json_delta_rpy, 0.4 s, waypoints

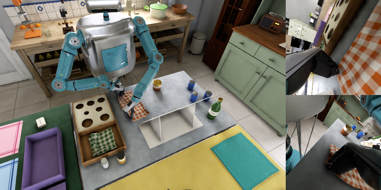R 256 -59 18, -7 1 -100, 28 96 -1, 0, tips 15 35 124, 22 49 125, 4 48 126. L 502 -96 21, 35 -6 -93, 5 100 -4, 0, tips 15 -38 125, 22 -50 126, 4 -46 125. Base. Camera 1074 -368 928, -57 38 -73, 53 85 2

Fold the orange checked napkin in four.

{"right": {"position": {"x": 0.5, "y": 0.5, "z": 0.3}, "grip": 0.29, "thumb": {"thumb_x": 0.3, "thumb_y": -10.1, "thumb_z": 0.0}, "index": {"index_x": -1.9, "index_y": 20.0, "index_z": 0.2}, "middle": {"middle_x": 0.8, "middle_y": 20.7, "middle_z": -0.4}}, "left": {"position": {"x": 0.0, "y": 0.8, "z": 0.3}, "grip": 0.28, "thumb": {"thumb_x": -0.6, "thumb_y": 13.3, "thumb_z": -0.3}, "index": {"index_x": -0.5, "index_y": -17.9, "index_z": 0.7}, "middle": {"middle_x": -0.2, "middle_y": -21.1, "middle_z": -0.1}}, "base": {"forward": 0.8, "left": 0.2, "turn_left": 0.0}}
